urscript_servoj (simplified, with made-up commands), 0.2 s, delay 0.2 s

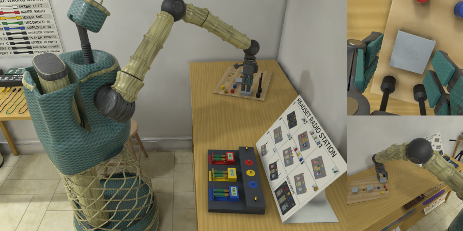R joints 135 -12 -20 87 27 -56 32, 837 -280 65, -1 -1 -100, 82 57 -2, 66. Torso joints 514. Base. Camera -296 -1299 901, 43 70 -57, 83 -55 -5
servoj([2.3620, -0.2061, -0.3572, 1.5115, 0.4664, -0.9801, 0.5560])
rq_move(105)
set_torso([0.514])
set_base([0.000, 0.000, 0.0000])

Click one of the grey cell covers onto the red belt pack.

servoj([2.3492, -0.2044, -0.3520, 1.5025, 0.4721, -0.9676, 0.5590])
set_torso([0.513])
